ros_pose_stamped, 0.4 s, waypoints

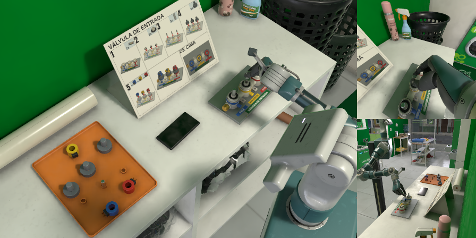R 315 -618 1032, 57 -11 -82, -21 -98 -1, 0, tips 17 36 124, 17 57 126, 7 45 63, -10 43 56, -22 42 51. Base. Camera 147 392 2127, 23 -54 -81, -91 -41 1
pose: {position: {x: 0.3152, y: -0.6175, z: 1.0318}, orientation: {x: 0.947, y: -0.101, z: 0.303, w: 0.026}}
gripper: {position: 0.0001}
thumb: {thumb_x: 0.0175, thumb_y: 0.0357, thumb_z: 0.1245}
index: {index_x: 0.0174, index_y: 0.0566, index_z: 0.1259}
middle: {middle_x: 0.0066, middle_y: 0.0449, middle_z: 0.0628}
ring: {ring_x: -0.0097, ring_y: 0.0432, ring_z: 0.0557}
little: {little_x: -0.0221, little_y: 0.0418, little_z: 0.0507}
base: {forward: 0.0000, left: 0.0000, turn_left: 0.000}

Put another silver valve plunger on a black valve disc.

pose: {position: {x: 0.3148, y: -0.6190, z: 1.0132}, orientation: {x: 0.947, y: -0.103, z: 0.302, w: 0.026}}
gripper: {position: 0.0000}
thumb: {thumb_x: 0.0196, thumb_y: 0.0507, thumb_z: 0.1194}
index: {index_x: 0.0189, index_y: 0.0419, index_z: 0.1204}
middle: {middle_x: 0.0066, middle_y: 0.0449, middle_z: 0.0627}
ring: {ring_x: -0.0098, ring_y: 0.0434, ring_z: 0.0556}
little: {little_x: -0.0217, little_y: 0.0418, little_z: 0.0506}
base: {forward: 0.0000, left: 0.0001, turn_left: 0.000}
